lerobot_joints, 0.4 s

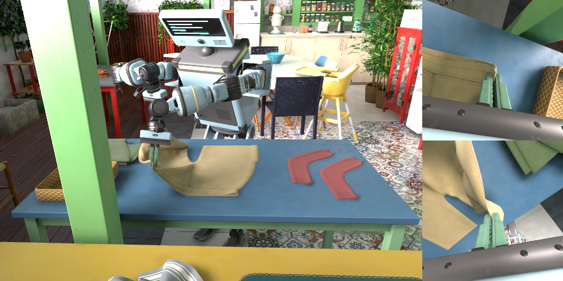R joints 119 22 -81 97 105 -101 80, 448 -61 207, -19 2 -98, -5 -100 -1, 2. L joints 121 10 -105 48 -97 69 -104, 736 140 126, 38 10 -92, 53 -84 12, 3. Torso joints 405. Base. Camera 1543 896 663, -79 -49 -38, -52 85 -2
{"right_j1.pos": 119.5, "right_j2.pos": 22.4, "right_j3.pos": -80.8, "right_j4.pos": 97.2, "right_j5.pos": 105.0, "right_j6.pos": -101.1, "right_j7.pos": 80.1, "right_grip.pos": 2, "left_j1.pos": 121.0, "left_j2.pos": 9.6, "left_j3.pos": -105.4, "left_j4.pos": 48.2, "left_j5.pos": -96.6, "left_j6.pos": 68.6, "left_j7.pos": -104.4, "left_grip.pos": 3, "t1.pos": 405.2, "forward.pos": 0.0, "left.pos": 0.0, "turn_left.pos": 0.0}

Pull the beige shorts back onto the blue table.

{"right_j1.pos": 124.9, "right_j2.pos": 23.9, "right_j3.pos": -82.1, "right_j4.pos": 103.2, "right_j5.pos": 109.1, "right_j6.pos": -101.7, "right_j7.pos": 72.8, "right_grip.pos": 0, "left_j1.pos": 122.2, "left_j2.pos": 11.5, "left_j3.pos": -105.2, "left_j4.pos": 51.0, "left_j5.pos": -96.5, "left_j6.pos": 69.0, "left_j7.pos": -104.7, "left_grip.pos": 0, "t1.pos": 404.3, "forward.pos": -0.1, "left.pos": 0.2, "turn_left.pos": 0.0}
